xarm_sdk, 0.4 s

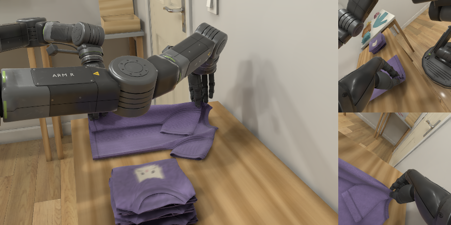R 660 32 67, 0 -1 -100, 26 96 -1, 1, tips 14 37 125, 21 53 126, 1 52 125, -12 48 122, -27 49 109. L 373 82 68, 0 0 -100, 17 99 0, 0, tips 16 -38 126, 23 -51 126, 8 -51 126, -12 -47 122, -28 -49 109. Base. Camera 147 -993 489, 36 86 -37, 91 -40 -5
right.set_servo_cartesian([660.2, 31.7, 67.5, -179.7, 0.1, 164.8])
right.set_gripper_position(7)
right.move_thumb(14.5, 36.6, 124.9)
right.move_index(20.9, 52.7, 126.3)
right.move_middle(1.2, 51.9, 125.5)
right.move_ring(-12.5, 47.6, 122.1)
right.move_little(-27.2, 48.8, 109.2)
left.set_servo_cartesian([372.5, 82.2, 67.5, -179.9, 0.1, 170.4])
left.set_gripper_position(0)
left.move_thumb(16.1, -37.6, 125.6)
left.move_index(22.5, -51.3, 126.0)
left.move_middle(8.3, -50.6, 125.7)
left.move_ring(-12.5, -47.1, 122.0)
left.move_little(-27.9, -49.3, 108.9)
base.move(0.0, 0.0, 0.0)

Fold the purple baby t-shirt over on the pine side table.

right.set_servo_cartesian([663.7, 49.7, 47.7, -179.9, 0.4, 163.1])
right.set_gripper_position(0)
right.move_thumb(20.5, 80.2, 100.1)
right.move_index(18.5, 27.4, 113.3)
right.move_middle(4.8, 39.5, 118.7)
right.move_ring(-12.4, 47.4, 122.0)
right.move_little(-27.1, 48.8, 109.2)
left.set_servo_cartesian([375.3, 100.1, 49.0, -180.0, 0.0, 170.4])
left.move_thumb(21.2, -82.8, 99.5)
left.move_index(17.5, -25.6, 113.0)
left.move_middle(5.3, -39.1, 119.1)
left.move_ring(-12.5, -46.8, 121.9)
left.move_little(-27.8, -49.5, 108.9)
base.move(-0.1, -0.1, 0.0)
